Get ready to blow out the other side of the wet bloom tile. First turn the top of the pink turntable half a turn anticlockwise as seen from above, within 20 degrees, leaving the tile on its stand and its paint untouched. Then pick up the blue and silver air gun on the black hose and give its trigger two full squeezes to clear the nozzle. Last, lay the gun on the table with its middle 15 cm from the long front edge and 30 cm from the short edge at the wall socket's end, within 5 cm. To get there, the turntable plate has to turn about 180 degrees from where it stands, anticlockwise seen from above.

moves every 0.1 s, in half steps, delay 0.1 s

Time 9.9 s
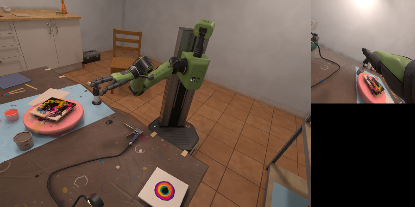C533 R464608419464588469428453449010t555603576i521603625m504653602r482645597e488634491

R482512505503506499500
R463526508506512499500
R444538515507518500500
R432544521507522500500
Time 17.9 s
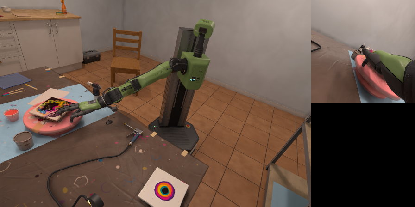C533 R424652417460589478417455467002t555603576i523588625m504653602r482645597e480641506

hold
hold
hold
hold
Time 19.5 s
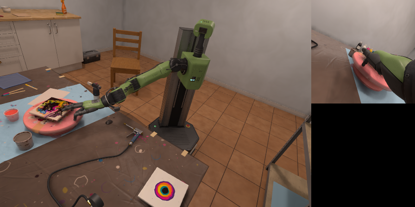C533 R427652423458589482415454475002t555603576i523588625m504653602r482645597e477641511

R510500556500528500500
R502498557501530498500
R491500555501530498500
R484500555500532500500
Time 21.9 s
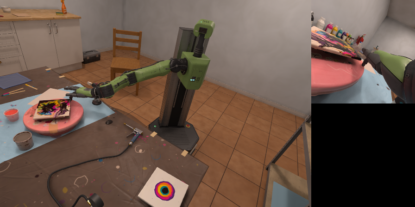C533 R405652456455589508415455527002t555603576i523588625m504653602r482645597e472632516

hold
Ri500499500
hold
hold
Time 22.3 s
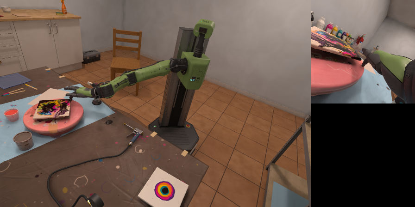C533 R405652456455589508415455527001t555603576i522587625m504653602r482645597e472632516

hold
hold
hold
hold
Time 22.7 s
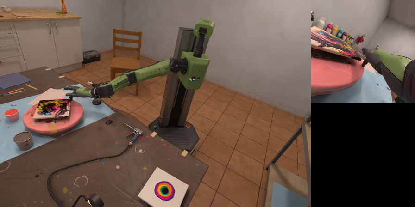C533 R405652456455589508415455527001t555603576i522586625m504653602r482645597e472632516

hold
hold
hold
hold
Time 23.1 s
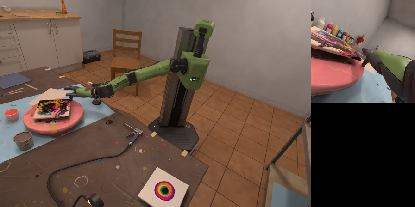C533 R405652456455589508415455527001t555603576i522586625m504653602r482645597e472632516

hold
hold
hold
hold
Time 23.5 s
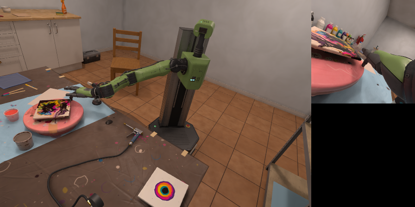C533 R405652456455589508415455527001t555603576i522586625m504653602r482645597e472632516

R512488501500502500500
R527478499
R553478490500498500500
R575484479500492500500
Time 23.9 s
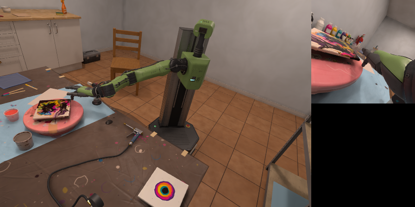C533 R409649456455589508415455528001t555603576i522586625m504653602r482645597e472632516

R578492464500480500500
R569498450500470500500
R553502442501464498500
R536502437501462498500
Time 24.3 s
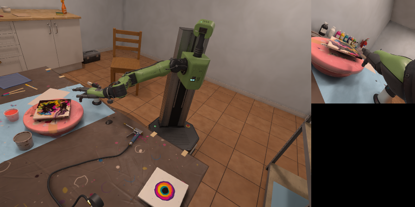C533 R425648447454589501412454513001t555603576i522586625m504653602r482645597e473636516

R520504436500464500500i500499500
R509510438498466499500
R498510450498474499500
R495510465500482500500
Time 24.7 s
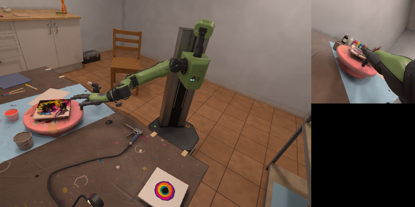C533 R429649433456589489411455489001t555603576i522585625m504653602r482645597e475639513

R498506482
R501502496497498501500
hold
hold
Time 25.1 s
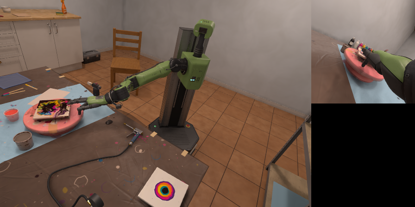C533 R428650430456589486412455484001t555603576i522585625m504653602r482645597e476639512

hold
Ri499498500
Ri500499500
hold
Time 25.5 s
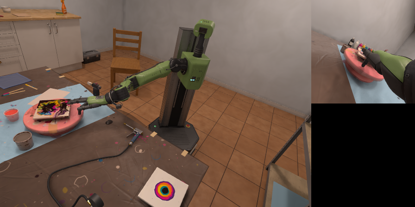C533 R428650430456589486412455485000t555603576i522584625m504653602r482645597e476639512

Ri500499500
hold
hold
hold
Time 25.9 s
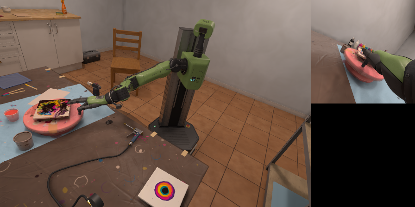C533 R428650430456589486412454485000t555603576i522583625m504653602r482645597e476639512

hold
hold
hold
hold
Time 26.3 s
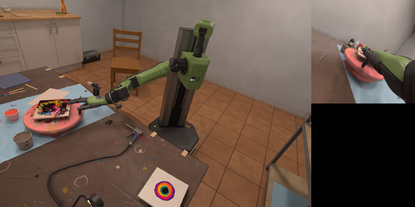C533 R428650430456589486412454485000t555603576i522583625m504653602r482645597e476639512

hold
hold
hold
hold
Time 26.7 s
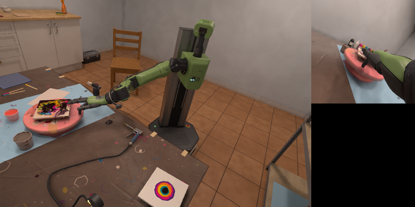C533 R428650430456589486412454485000t555603576i522583625m504653602r482645597e476639512

hold
hold
hold
hold
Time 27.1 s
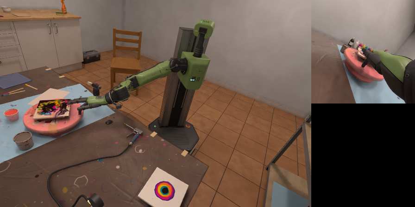C533 R428650430456589486412455485000t555603576i522583625m504653602r482645597e476639512

R498504499
R496508499
R496508499
R497506501
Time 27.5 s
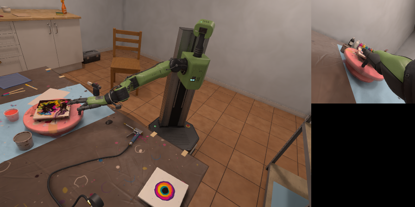C533 R427651430456589486412455485000t555603576i522583625m504653602r482645597e476640513

hold
hold
hold
hold
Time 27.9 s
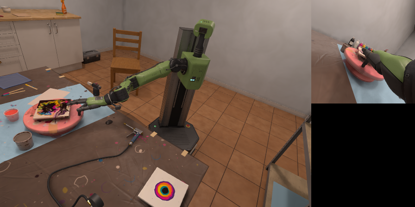C533 R427652430456589486412455485000t555603576i522583625m504653602r482645597e476640513

hold
hold
R500502500
hold
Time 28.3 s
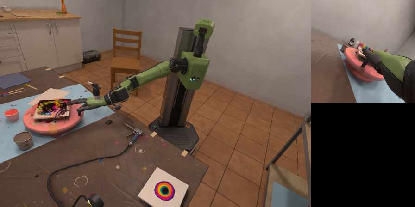C533 R427652430456589486412454485000t555603576i522583625m504653602r482645597e476640513

hold
hold
hold
hold
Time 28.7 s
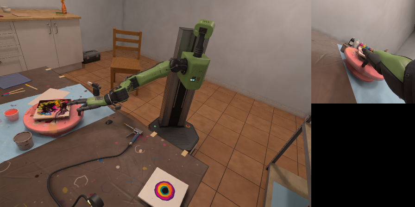C533 R427652430456589486412454485000t555603576i522583625m504653602r482645597e476640513

R501500506500502500500
R501500513500506500500
R500500522501510498500
R499500526501514498500
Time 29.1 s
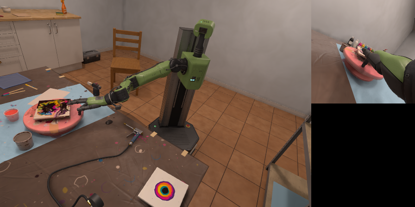C533 R427652432456589487412454487000t555603576i522583625m504653602r482645597e475639514

R496500531500518500500
R489500536500520500500
R484500540500524500500
R479500544500526500500
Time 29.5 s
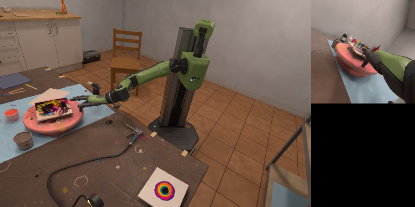C533 R426652439455589494411455500000t555603576i522583625m504653602r482645597e474638515

R472500541500524500500
R466502539501522498500
R463502535501520498500
R461500532500518500500
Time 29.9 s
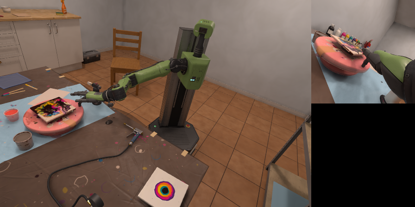C533 R419652448455589502412455516000t555603576i522584625m504653602r482645597e473635516

R458500529500514500500
R456500525500512500500
R454500521500508500500
R453500516
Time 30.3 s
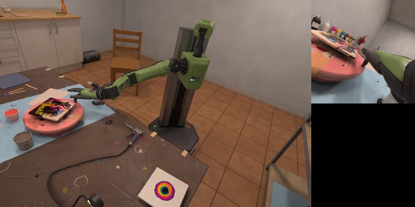C533 R410652455455589507415455526000t555603576i522584625m504653602r482645597e472633516

R456500511
R462500510
R471500507
R482500502500498500500
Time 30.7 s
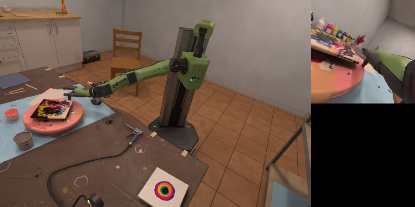C533 R400652457455589508415455526000t555603576i522584625m504653602r482645597e472631516

R492500502
hold
R500502500
hold
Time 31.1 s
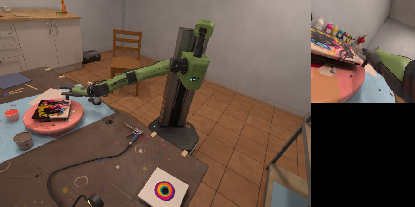C533 R399652458455589507415455525000t555603576i522584625m504653602r482645597e471631516

hold
hold
Ri500499500
Ri500499500
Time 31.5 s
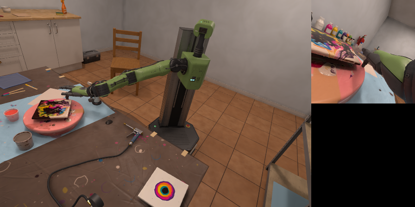C533 R399652458455589507415455525000t555603576i522584625m504653602r482645597e471631516

Ri500499500
Ri500499500
R502498501i500499500
R508488503500504500500i500499500
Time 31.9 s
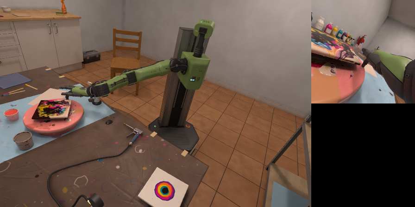C533 R399652458455589507415455525000t555603576i522584625m504653602r482645597e471631516

R521480505500506500500i499500500
R547478499500506500500i500501500
R570484490500504500500
R579494477500494500500
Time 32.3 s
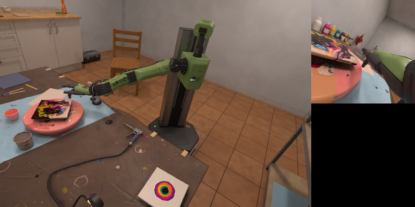C533 R406648457455589509416455529000t555603576i521584625m504653602r482645597e471631516

R575500465500484500500
R566504453501474498500
R551508448501470498500
R534512451500470500500
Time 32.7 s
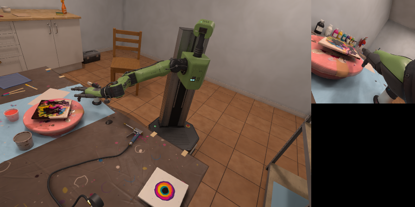C533 R422649449454589503412454516000t555603576i522584625m504653602r482645597e473635516

R521512459500476500500
R512514472498484499500
R506514485498492499500
R498508499500500500500
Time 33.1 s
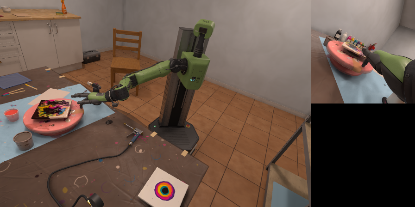C533 R426652441454589496411455502000t555603576i522584625m504653602r482645597e474638515

R493502510500506500500
R487500518500510500500
R484500523500514500500
R478500528500518500500
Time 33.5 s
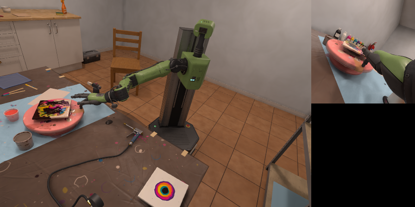C533 R424652444454589498411454507001t555603576i522584625m504653602r482645597e473637516

R471500531500518500500
R464500531500518500500
R460500530500518500500
R457500526500514500500
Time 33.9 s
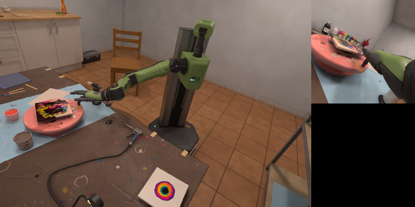C533 R417652451454589504413454519001t555603576i522585625m504653602r482645597e472635516

R457500524500510500500
R455500520500508500500
R455500515
R460500512
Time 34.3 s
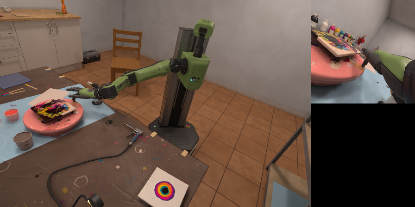C533 R407652455455589507415455526001t555603576i522585625m504653602r482645597e472632516

R467500509
R475500505
R483500503
hold
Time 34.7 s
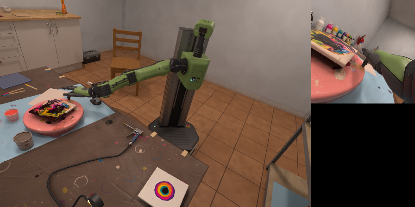C533 R400652457455589507415455526001t555603576i522585625m504653602r482645597e472631516

hold
R500500500
hold
hold
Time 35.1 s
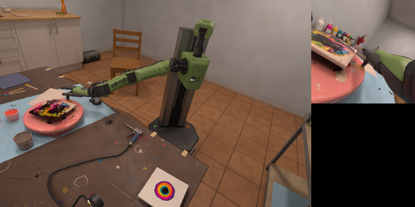C533 R400652457455589507415455526001t555603576i522585625m504653602r482645597e471631516

hold
hold
hold
hold
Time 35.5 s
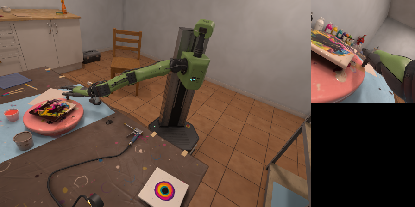C533 R400652457455589507415454526001t555603576i522585625m504653602r482645597e472631516

hold
hold
hold
hold
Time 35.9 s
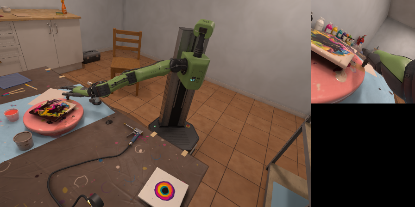C533 R400652457455589507415454526001t555603576i522585625m504653602r482645597e472631516

hold
hold
hold
hold
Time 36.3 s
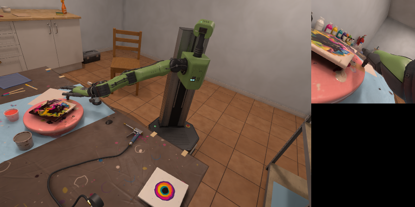C533 R400652457455589507415454526001t555603576i522585625m504653602r482645597e472631516

hold
hold
hold
hold
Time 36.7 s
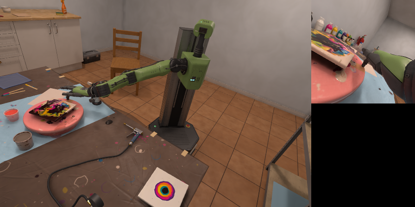C533 R400652457455589507415454526001t555603576i522585625m504653602r482645597e472631516

hold
hold
hold
hold
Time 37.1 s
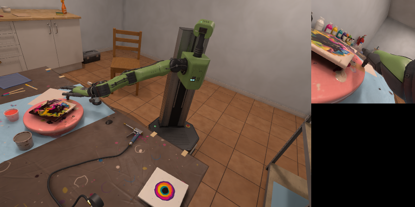C533 R400652457455589507415454526001t555603576i522585625m504653602r482645597e472631516

hold
hold
hold
R500478500t500501499i504554477
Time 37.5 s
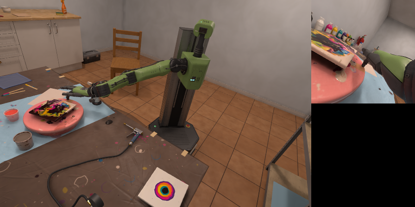C533 R400652457455589507415454526001t555603576i522585625m504653602r482645597e472631516

R500456500i507570453
R501434491499492504500t500500499i504549470
R502424480499484512500t501500500i501511489
R502434470500476517500t501500500i499496505
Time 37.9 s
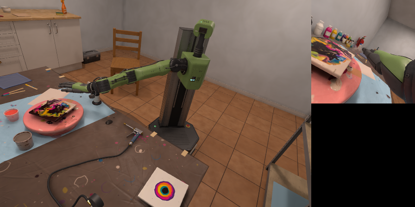C533 R400641456452588505415452522031t555604575i527648591m504653602r482645597e470627516

R504452459502472518500
R509470452502470518500i500500501
R512480450501468520500
R515488450502468518500
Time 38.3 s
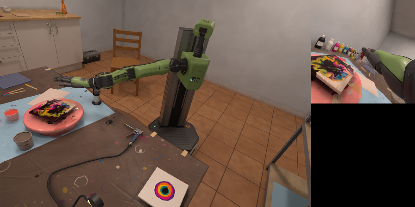C533 R401632446441580495420441504030t556604574i527644596m504653602r482645597e469624519

R518492449503468517500
R522496450504466515500
R525500449504466515500
R527502451503466514500
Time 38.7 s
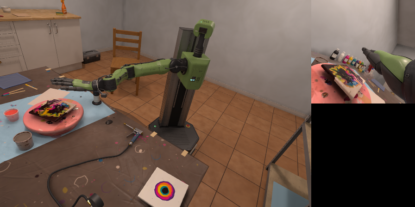C533 R405630435434572481430431482030t556604574i527644597m504653602r482645597e467622522

R527504453504466512500
R530506453505466511500
R532508457506466509500
R534510458506466509500
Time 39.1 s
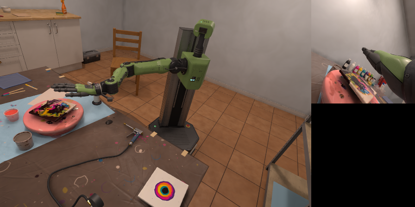C533 R411631424434567466443426463030t556604574i527644597m504653602r482645597e466618524

R537510460507464507500
R538510463509464508500e497448501
R539512464510464507500e497460501
R543514466511466502500e501484498
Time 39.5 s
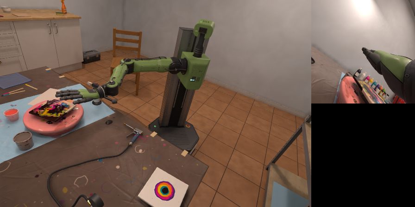C533 R419633415440566454461426445030t556604574i527644597m504653602r482645597e466610524

R543516469511466502500
R544514472512466504500
R547514474513466502500
R548514477514466500500
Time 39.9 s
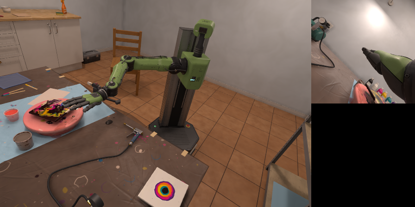C533 R430637408452569446479431431030t556604574i527644597m504653602r482645597e466605523

R551514479516466501500
R551512482517466500500
R552512485517468500500
R554512489518468498500
